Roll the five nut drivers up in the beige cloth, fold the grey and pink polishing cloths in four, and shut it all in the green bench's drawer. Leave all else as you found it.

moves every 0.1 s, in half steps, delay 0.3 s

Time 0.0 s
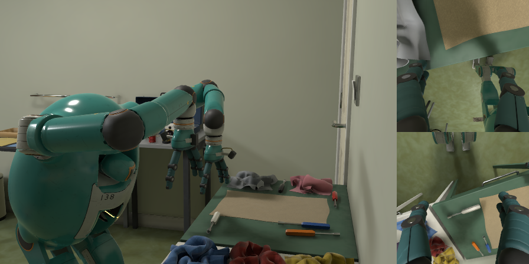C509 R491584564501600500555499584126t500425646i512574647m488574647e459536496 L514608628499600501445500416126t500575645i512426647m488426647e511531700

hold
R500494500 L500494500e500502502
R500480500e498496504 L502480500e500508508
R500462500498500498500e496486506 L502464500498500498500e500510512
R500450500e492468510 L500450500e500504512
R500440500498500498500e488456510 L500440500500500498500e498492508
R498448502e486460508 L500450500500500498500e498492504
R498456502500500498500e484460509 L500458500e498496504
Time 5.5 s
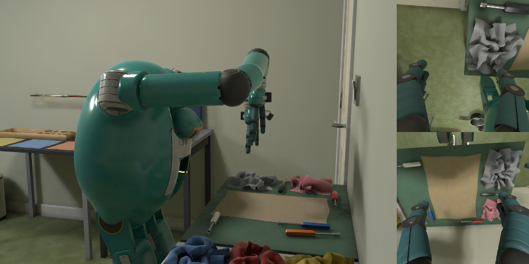C509 R547558602501600501525499597124t500429646i512570647m488570647e522515532 L553582670499600500475500403124t500571646i512430647m488430647e526531738

R481516473500478500500t500506500i500489500m500489500 L526502466499478498500t500494500i500511500m500511500
R479518469500474500500t500506500i500488500m500488500 L530500462499474496500t500494500i500511500m500511500
R479520468500470500500t500506500i500489500m500489500 L533502457497472497500t500494500i500511500m500511500
R475520465498470501500t500507500i500489500m500489500 L534502455497470497500t500493500i500511500m500511500
R475522463498468501500t500508500i500488500m500488500 L535502452497470497500t500492500i500511500m500511500e533506459
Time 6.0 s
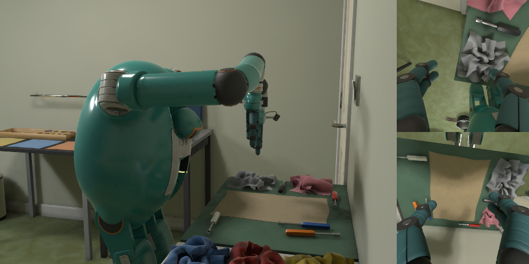C509 R543562596501600501507499600093t500442646i512552647m488552647e519515524 L559582662501600499492499400092t500557646i512448647m488448647e534537731

R475522463501468502500t500509500i500488500m500488500 L537500451497470497500t500491500i500512500m500512500e533494459
R475522463501468502500t500509500i500488500m500488500 L537500451497468497500t500491500i500512500m500512500e531500458
R475524465500468500500t500509500i500489500m500489500 L536504454497468497500t500491500i500512500m500512500
R474524465500468500500t500509500i500495500m500495500 L536504454497468497500t500491500i500506500m500506500
R473522463498468501500t500511500i500495500m500495500 L536502454497470497500t500489500i500505500m500505500
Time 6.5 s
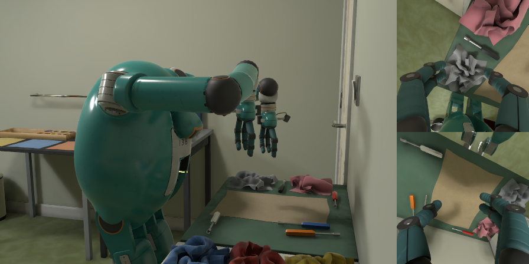C509 R536568586500600501478499597065t500453646i512536647m488536647e513520514 L569583649504600496521496402066t500547646i512464647m488464647e543539719

R475522463498468501500t500512500 L537500451497470497500t500488500
R475522463500468500500t500503499i500496499m500496499 L537502451497468497500t500497499i500504499m500504499
R475522463500468500500t500514496i500488497m500488497 L537502451496468495500t500486496i500512497m500512497
R475522463500468500500t500503499i500498499m500498499 L535502452496470495500t500495499i500503499m500503499
R473522463501468502500t500514497i500492498m500492498 L536502454497470497500t500485497i500508498m500508498
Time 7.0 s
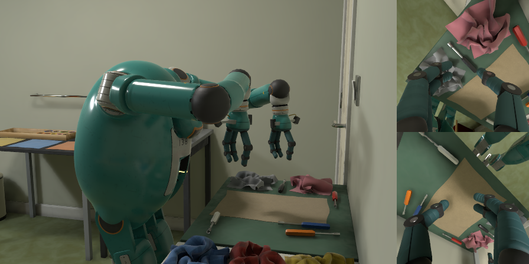C509 R529574576500600500449500586041t500468646i512527647m488527647e505523504 L579584637507600495549492413041t500532646i512473647m488473647e550542706

R473524463501468502500t500498502i500506502m500506502 L537502453497468497500t500502501i500494501m500494501
R475522465498468501500 L537504451497468497500t500504501
R475522465498468501500 L539510451497468497500
R475524463500468500500i500503500m500503500 L542518449496470495500t500503501
R475530465500470500500 L545528450496472495500
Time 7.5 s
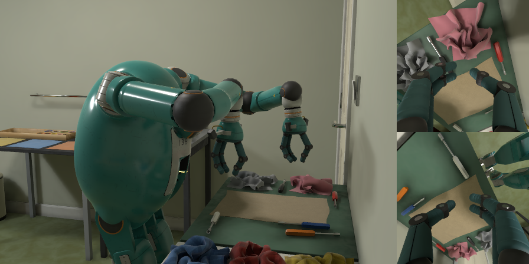C509 R522580566500600500426500567027t500477644i512521646m488521646e495526495 L589584624511599495572489431026t500522644i512479645m488479645e554543691

R477534468500470500500 L546534452494472496500
R481540473500472500500 L545536457494474496500
R482542477500476500500 L542534460494476496500
R484542481500480500500 L536530465495480498500
R486542482500482500500 L531526469495482498500
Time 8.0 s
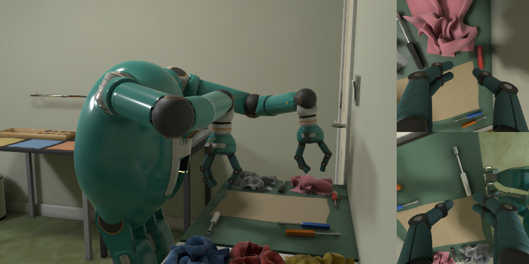C509 R516588557500600500409500542035t500473646i512526646m488526646e484528488 L601591610515599495588484454035t500527645i512475646m488475646e556545675

R490536485500484500500 L526522473497486497500
R491530488500488500500 L522520479497488497500
R496516495500492500500 L513510489
R499504498
L500500500500500500500
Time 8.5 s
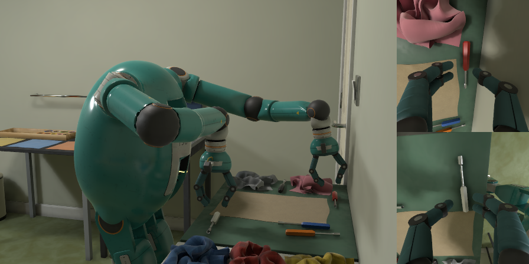C509 R512599552500600500403500526036t500473646i512526646m488526646e478532485 L610599602518598495594481470035t500527645i512475646m488475646e555545664

R500500500
hold
R500502500t500503500i500497500m500497500 Lt500497500i500503500m500503500
R501508502t500508498i500494499m500494499 L500506500t500492498i500505499m500505499
R501514502t500503500i500497500m500497500 L501512502t500497500i500502500m500502500
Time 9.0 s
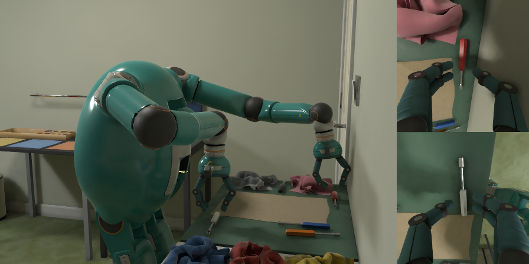C509 R512600551500600500403500523036t500473646i512526646m488526646e477532485 L611600601518598494594481473035t500527645i512475646m488475646e555545663

R501520504t500510497i500493498m500493498 L501520502t500491498i500507499m500507499
R501522504500502500500t500498501i500501501m500501501 L503522501499500498500t500481493i500515496m500515496
R501524504 L501524502t500502501i500499501m500499501
R501524504i500503501m500503501 L501524502501500497500
R501522504 L501522502
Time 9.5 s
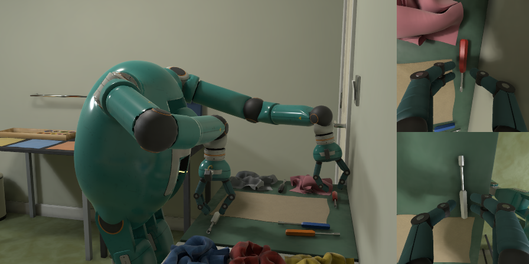C509 R512604552500600500403500524021t500481644i512520645m488520645e478535486 L611603601519598494594480473016t500516643i512482645m488482645e554547663

R499516503 L501516502i500496501m500496501
R501508502 L501508502
hold
hold
hold
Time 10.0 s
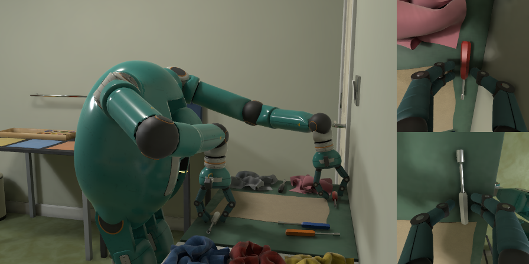C509 R512609553500600500403500524029t500476646i512523647m488523647e479538487 L611608602520598495594479473028t500523645i512478647m488478647e554549663

R500502500
R500504500
R499508498
R499508498
R500506500
R500500500
Rt500499500
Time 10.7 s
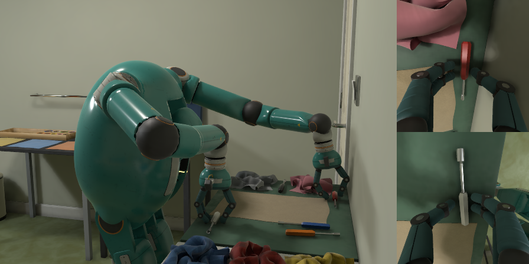C509 R512610553500600500403500524029t500477646i512523647m488523647e478539487 L611608602520598495594479473028t500523645i512478647m488478647e553549663

hold
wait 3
R500498500t500505500i500495500m500495500 L502500499t500495500i500505500m500505500
L502502499
Rt500505500i500495500 L502502499t500495500i500505500m500505500
Rt500505500i500495500m500495500 L503504501t500495500i500505500m500505500
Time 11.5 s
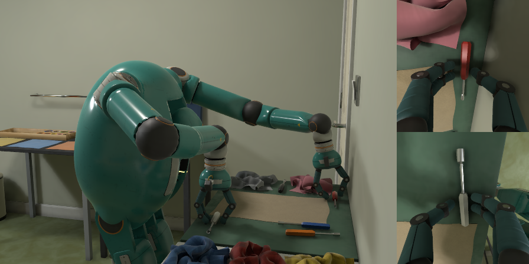C509 R512610553500600500403500524029t500476645i512523647m488523646e478539487 L611608602520598495594479473028t500523645i512478647m488478647e554549663

Rt500505500i500495500m500495500 Lt500495500i500505500m500505500
Rt500505500i500495500 Lt500495500i500505500m500505500
Rt500501500i500495500m500498500 Lt500495500i500505500m500505500
Rt500504498i500497499m500497499 Lt500499500i500501500m500501500
Rt500509496i500494497m500493497 Lt500494497i500504498m500504498
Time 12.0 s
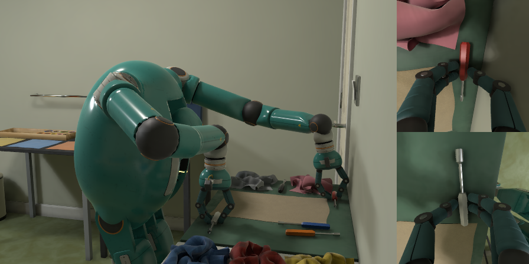C509 R512610553500600500403500524015t500483646i512516647m488516647e478539487 L612609602520598495594479473013t500515646i512485647m488485647e553549662

R502502499t500514494i500491496m500490496
Lt500492497i500506498m500506498
Lt500493498
hold
hold
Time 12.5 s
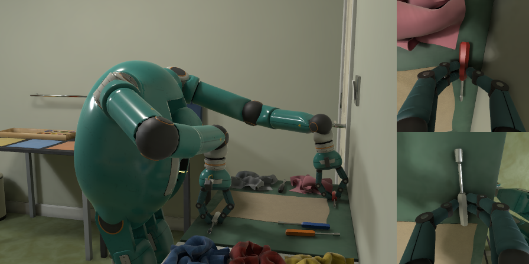C509 R512610553500600500403500524013t500485645i512514646m488515646e478539487 L612609602520598495594479473010t500514645i512487647m488486647e553549662

hold
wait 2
R500502500
hold
hold
R500498500 L500498500
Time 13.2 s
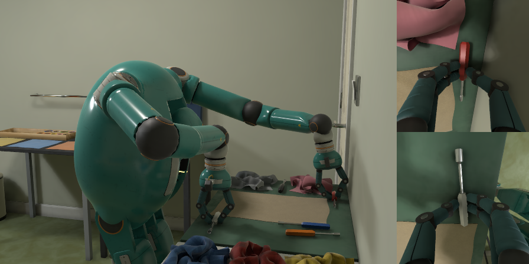C509 R512610553500600500403500524012t500485645i512514646m488515646e478539487 L612609602520598495594479473010t500514646i512487647m488487647e553549662

R498494501 L498494501
R500490500 L498492501
R500488500 L498490501
R500490500 L496490500
R500490500 L496492500i500502499m500503499
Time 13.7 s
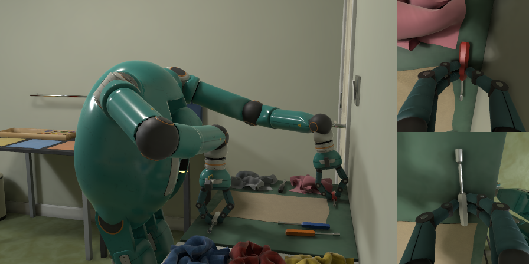C509 R512609553500600500403500524012t500485645i512514646m488515646e478538487 L612608602520598495594479472009t500513646i512487647m488487647e554549663

R500490500 L496492501t500497499i500502499
R500492500 L498492501t500501502i500500501m500500501
Lt500499502i500501502m500502502
Li500501502
R500500500 L500500500t500502501i500497501m500498501
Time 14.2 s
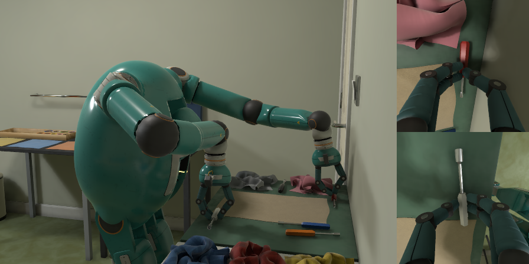C509 R512606553500600500403500524012t500485645i512514646m488515646e479537487 L611606602520598495594479473000t500507643i512493645m488493645e554548664

R506494504 L500498500t500513500i500489500m500488500
R513488510 Lt500517500i500484500m500483500
R520482518 L503498501i500487500m500486500
R526478522
R532478526 L503500501t500503500
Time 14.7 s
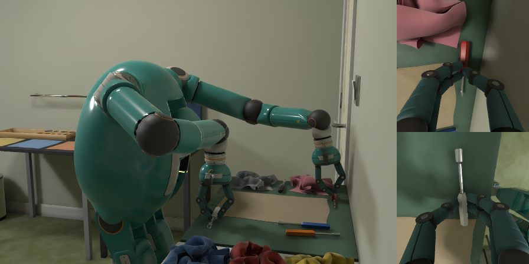C509 R513606553500600500403500524012t500485645i512514646m488515646e479537487 L611605602520598495594479473002t500510646i512490647m488491647e554548664

R538482530 L501500502501500502500
R542490535
R547496537 L500500500499500503500
R550500540500502500500 L500502500
R552500540 L500502500501500502500
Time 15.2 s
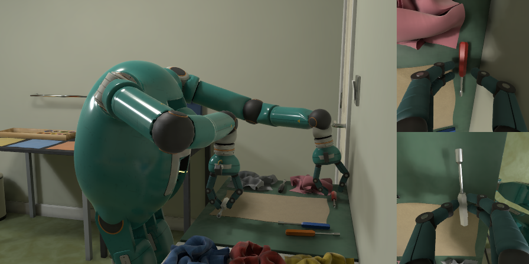C509 R520601559500600500403500524012t500485645i512514646m488515646e488536492 L611605602519598495594480473029t500524645i512477647m488477647e554547664

R552500540 L500504500501500504500
R550502540
R550502540501502497500 L500502500501500502500
R552500540 L501504502501500502500
R552500540 L500504500501500504500
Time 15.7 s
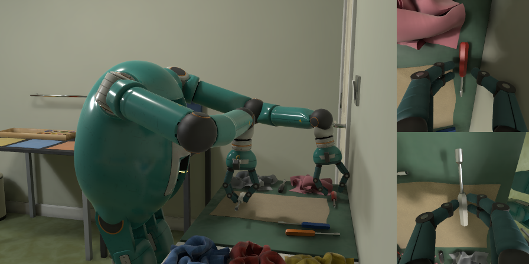C509 R534600570500600500403500525012t500485645i512514646m488515646e501539503 L611605602517598495594482473030t500524645i512477647m488477647e554547663

R550502540500502500500 L500504500
R550500540 L500504500501500502500
R550502540 L500506500501500502500
R549508537 L500504500501500502500
R545514532 L500504500501500502500
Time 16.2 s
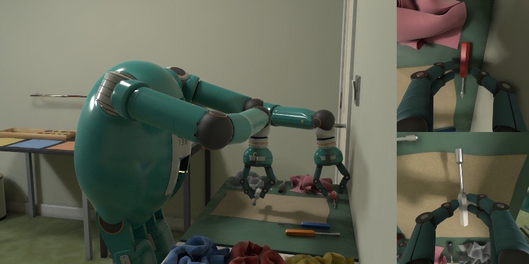C509 R549601582500600500404500527012t500485645i512514646m488515646e513540518 L611606602515599496595485472030t500524645i512477647m488477647e554547661

R535520525 L500504500501500502500
R526526518
R517528511 L500502500501500502500
R510524505 L500502500
R504516500
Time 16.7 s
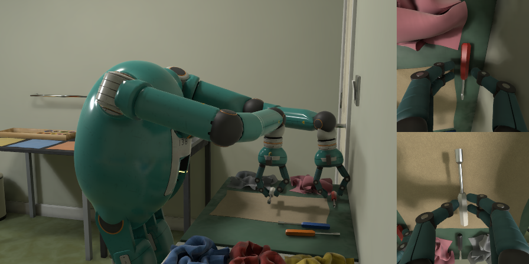C509 R560604591500600500404500527012t500485645i512514646m488515646e518541530 L611607602513599496595487472030t500524645i512477647m488477647e554547660

hold
hold
hold
Ri500490496
L498502501
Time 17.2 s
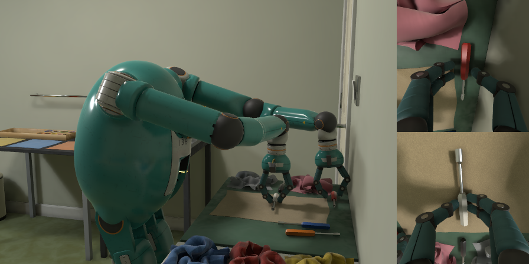C509 R562609592501600500404501527012t500485645i512514646m488515646e518543532 L611608602512599497595487472030t500524645i512477647m488477647e554546659

L498504501
hold
L500502500
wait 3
L500502500
L500506500
L500508500
L500506500
